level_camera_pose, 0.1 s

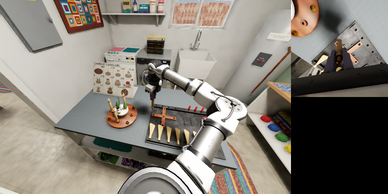R 52 447 500, 1 100 0, 67 0 74, 17. Base. Camera 1441, 0 66 75, 100 0 0
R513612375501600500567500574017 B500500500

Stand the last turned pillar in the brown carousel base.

R498613372500600500567500574000
